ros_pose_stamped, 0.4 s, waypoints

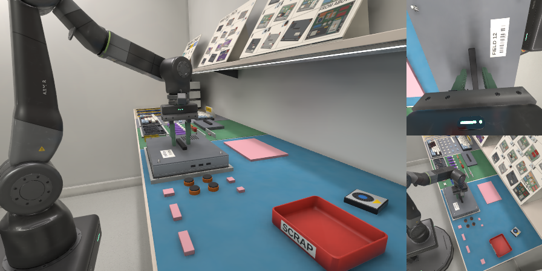R 447 115 61, 0 -1 -100, -100 -2 0, 36. Base. Camera 322 -582 256, 27 93 -24, 96 -29 -3
pose: {position: {x: 0.4468, y: 0.1146, z: 0.0614}, orientation: {x: 0.713, y: -0.701, z: 0.002, w: 0.002}}
gripper: {position: 0.0362}
base: {forward: 0.0000, left: 0.0000, turn_left: 0.000}

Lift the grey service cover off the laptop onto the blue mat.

pose: {position: {x: 0.4466, y: 0.1145, z: 0.0608}, orientation: {x: 0.714, y: -0.701, z: 0.002, w: 0.002}}
gripper: {position: 0.0002}
base: {forward: -0.0001, left: 0.0001, turn_left: 0.000}
